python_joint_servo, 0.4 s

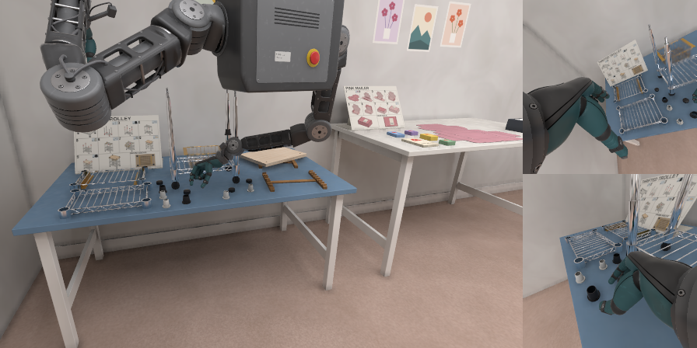R joints 12 15 -58 84 44 -31 21, 352 129 66, -32 54 -78, 86 50 -1, 25, tips 15 19 124, 15 75 126, 6 44 74, -10 40 66. L joints -39 49 76 142 81 -94 11, 295 458 500, 0 0 -100, -100 0 0, 96, tips 15 12 123, 21 -106 124, 4 -106 125, -13 -107 122. Torso joints 366. Base. Camera -744 535 529, 78 -52 -34, -55 -84 2
right.servo_j([0.202, 0.254, -1.009, 1.465, 0.761, -0.540, 0.360])
right.gripper.move(0.025)
right.move_thumb(0.015, 0.019, 0.124)
right.move_index(0.015, 0.075, 0.126)
right.move_middle(0.006, 0.044, 0.074)
right.move_ring(-0.010, 0.040, 0.066)
left.servo_j([-0.689, 0.851, 1.318, 2.474, 1.417, -1.647, 0.196])
left.gripper.move(0.096)
left.move_thumb(0.015, 0.012, 0.123)
left.move_index(0.021, -0.106, 0.124)
left.move_middle(0.004, -0.106, 0.125)
left.move_ring(-0.013, -0.107, 0.122)
torso.move(0.366)
base.move(0.000, 0.000, 0.000)

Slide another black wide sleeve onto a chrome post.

right.servo_j([0.209, 0.124, -1.036, 1.302, 0.712, -0.474, 0.345])
left.servo_j([-0.689, 0.851, 1.317, 2.475, 1.417, -1.646, 0.197])
